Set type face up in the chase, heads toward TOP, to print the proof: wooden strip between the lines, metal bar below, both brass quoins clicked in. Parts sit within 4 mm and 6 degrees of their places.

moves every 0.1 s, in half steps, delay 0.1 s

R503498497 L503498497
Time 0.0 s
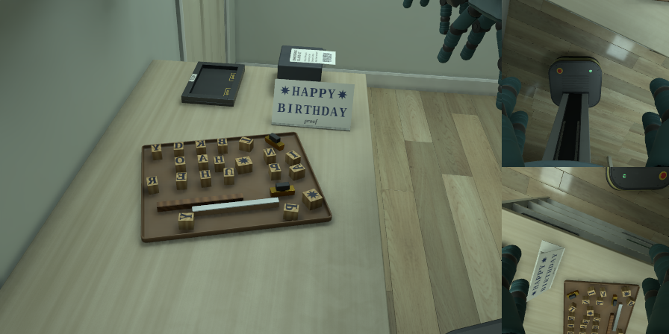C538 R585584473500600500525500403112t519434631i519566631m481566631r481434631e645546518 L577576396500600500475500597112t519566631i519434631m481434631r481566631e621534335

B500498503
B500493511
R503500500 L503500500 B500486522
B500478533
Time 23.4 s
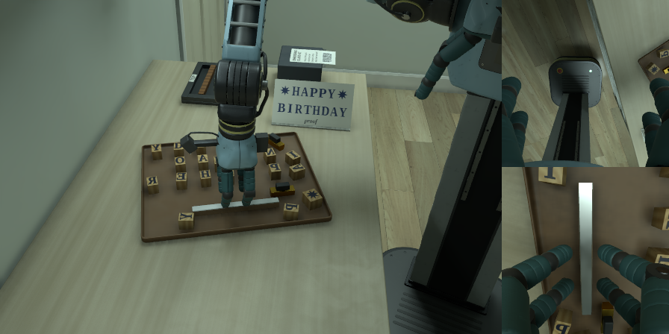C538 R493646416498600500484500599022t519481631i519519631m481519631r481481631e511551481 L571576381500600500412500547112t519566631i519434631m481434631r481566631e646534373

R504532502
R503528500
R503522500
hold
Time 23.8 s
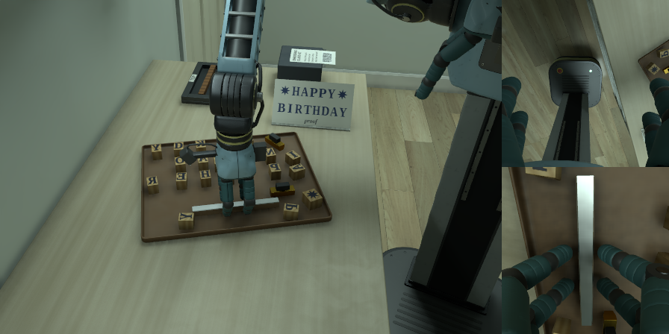C538 R494651416500600500484500599022t519481631i519519631m481519631r481481631e510553478 L571576381500600500412500547112t519566631i519434631m481434631r481566631e646534373

hold
hold
hold
hold
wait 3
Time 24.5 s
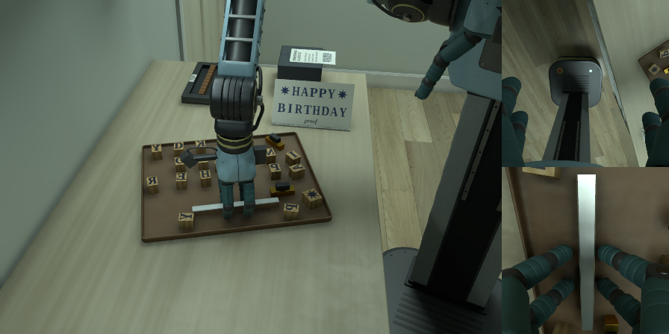C538 R494652416500600500484500599022t519481631i519519631m481519631r481481631e509554478 L571576381500600500412500547112t519566631i519434631m481434631r481566631e646534373

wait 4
Rt500504500i500497500m500496500r500504500
Rt500505500i500495500m500495500r500506500
Rt500505500m500495500
Rt500502500i500498500m500498500r500502500
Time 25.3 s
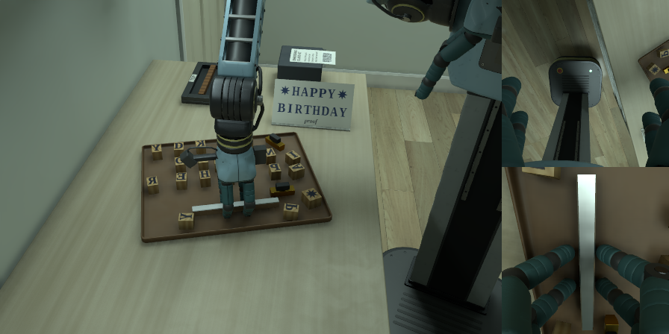C538 R494652416500600500484500599015t519485631i519516631m481516631r481484631e509554478 L571576381500600500412500547112t519566631i519434631m481434631r481566631e646534373

Rt500506498i500492497m500491497r500509497
Rt500512495i500482492m500482492r500518492
Rt500516492i500476487m500475487r500524487
R503492503t500514493i500478488m500477488r500522488
R503482503i500478489m500478489r500522489
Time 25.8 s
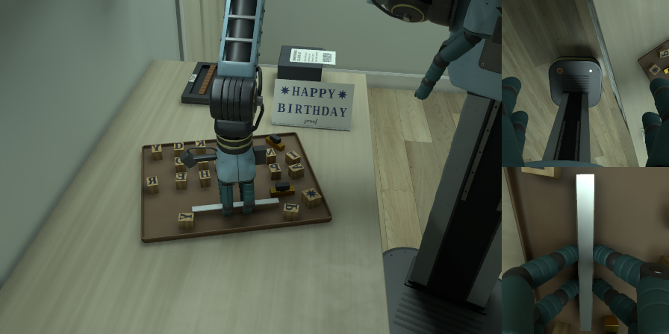C538 R494653416500600500484500599008t519488630i519513630m481513630r481488630e509554478 L571576381500600500412500547112t519566631i519434631m481434631r481566631e646534373

R501466501t500514493i500476488m500476488r500523488
R503452500t500515493i500476487m500475487r500524487
R503440500
R503434503i500475487
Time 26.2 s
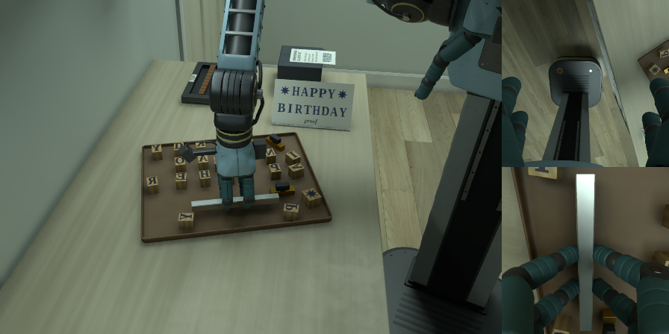C538 R493649416500600500484500599008t519488630i519513630m481512630r481488630e510553480 L571576381500600500412500547112t519566631i519434631m481434631r481566631e646534373

R499432517500506500500
R496434537500514500500
R492444573501532501500e523484574
R488454613501548501500e541464588
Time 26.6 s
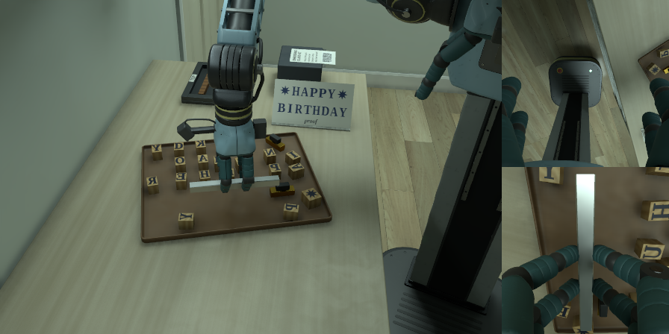C538 R493639418500600499487501599008t519488630i519513630m481512630r481488630e511551486 L571576381500600500412500547112t519566631i519434631m481434631r481566631e646534373

R484468644503562500500
R485482665501572499500
R483492675501578499500
R483496681501580499500
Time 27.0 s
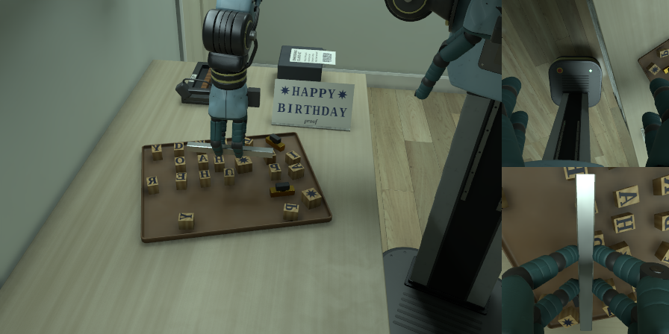C538 R490633437499600499515501599008t519488630i519513630m481512630r481488630e520543500 L571575382500600500412500547112t519566631i519434631m481434631r481566631e646534373

R483496683501582499500
R485496685501582501500
R485496685501582501500
R487496685501582501500
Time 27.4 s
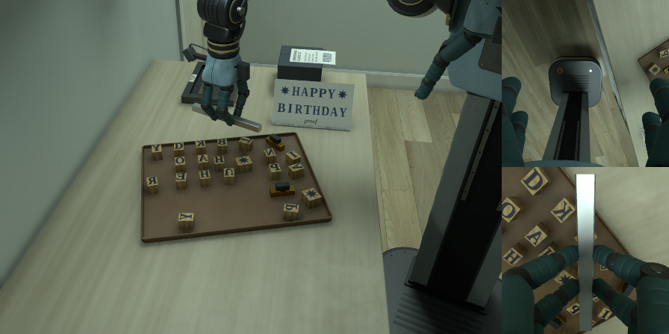C538 R488633465500600499556501583008t519488630i519513630m481512630r481488630e533533510 L571576381500600500412500547112t519566631i519434631m481434631r481566631e646534373

R487496685503584500500
R487496685503584500500
R489496684503584500500
R489496684503584500500
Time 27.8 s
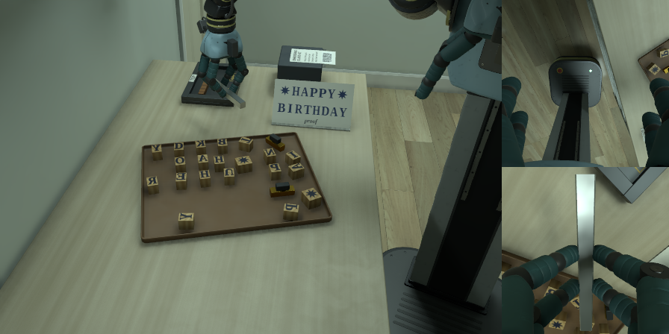C538 R485633494500600499586500551008t519488630i519513630m481512630r481488630e542530515 L571576381500600500412500547112t519566631i519434631m481434631r481566631e646535373

R490508682501584501500
R490526679501582501500
R493542650503568500500
R495552603504548502500
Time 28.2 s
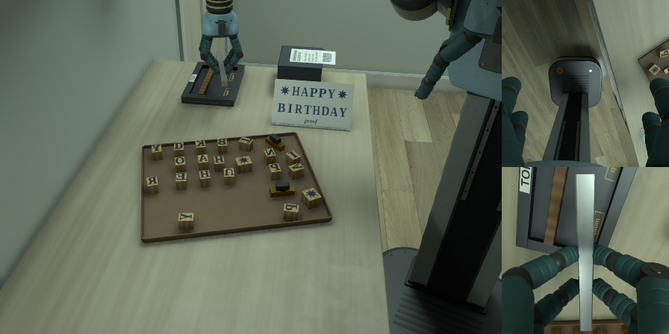C538 R483635521500600498600500508008t519488630i519512630m481512630r481488630e544533520 L571576381500600500412500547112t519566631i519434631m481434631r481566631e646535373

R498546559
R501528530504512502500
hold
hold
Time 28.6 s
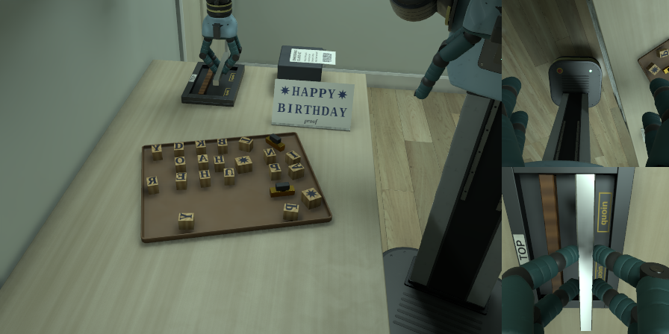C538 R482642534500600499599500487008t519488630i519512630m481512630r481488630e541539522 L571576382500600500412500547112t519566631i519434631m481434631r481566631e646535373

hold
hold
R501500501501500501500
R503508503508500500500
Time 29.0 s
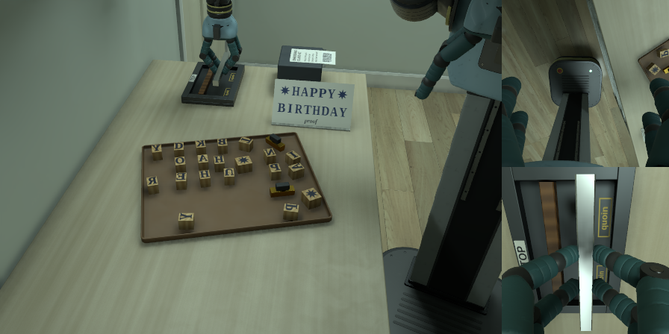C538 R482643535500600500599500487008t519488630i519512630m481512630r481488630e541539522 L571576381500600500412500547112t519566631i519434631m481434631r481566631e646535373

R504518504516500499500
R503524503517500498500
R503526500514500498500
R501524499
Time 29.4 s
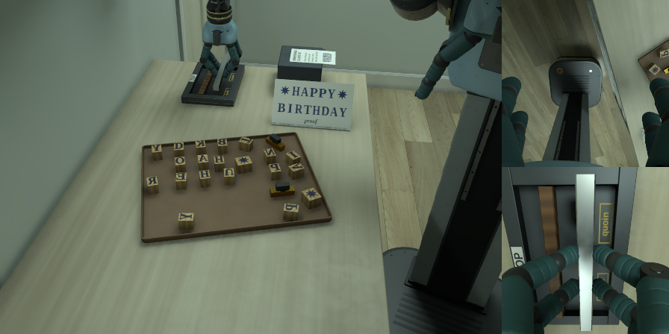C538 R482646536501600508599500487008t519488630i519512630m481512630r481488630e537539519 L571576381500600500412500547112t519566631i519434631m481434631r481566631e646535373

R503520497
R502514493
R502508490
R502506490496500501500
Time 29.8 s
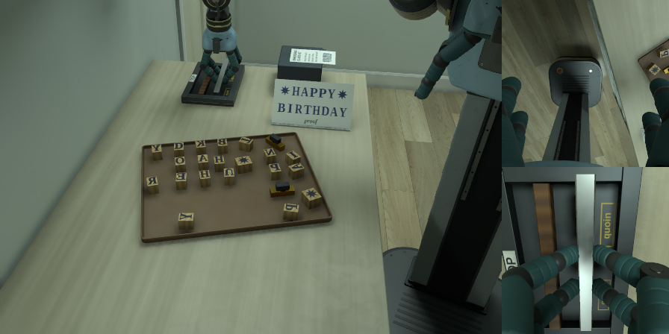C538 R482649535501600510599500487008t519488630i519512630m481512630r481488630e535540518 L571576382500600500412500547112t519566631i519434631m481434631r481566631e646535373

R502506496493500501500
R503506500490500501500
R503508500489500502500
R501510501489500502500
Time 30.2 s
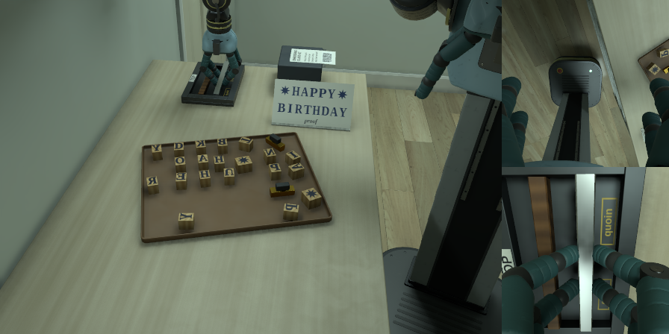C538 R482650534501600506599500487008t519488630i519513630m481512630r481488630e535541519 L571575382500600500412500547112t519566631i519434631m481434631r481566631e646535373

R501510501489500502500
hold
hold
R503500500
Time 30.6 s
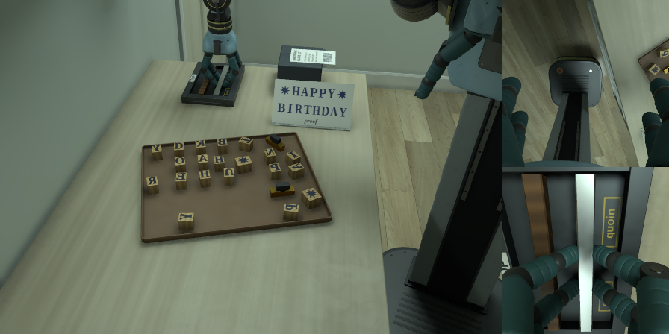C538 R482652535500600500599500487008t519488630i519513630m481512630r481488630e537543522 L571575382500600500412500547112t519566631i519434631m481434631r481566631e646535373

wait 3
Rt500511495i500481491m500481490r500519491
Rt500504499i500493498m500493498r500507498
Rt500499500i500501500m500501500r500499500
Rt500497500i500503500m500503500r500497500
Rt500495500i500505500m500505500r500495500
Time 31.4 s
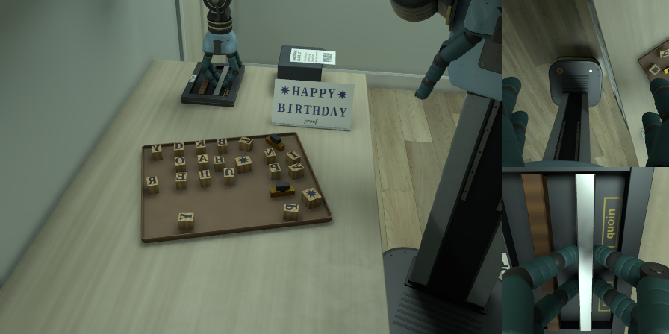C538 R482652534500600500599500487010t519487630i519514631m481513631r481487631e537544522 L571576381500600500412500547112t519566631i519434631m481434631r481566631e646535373

Rt500494500i500506500m500506500r500494500
Rm500507500r500493500
Rt500497501m500506501r500493501
Rm500505501r500497501
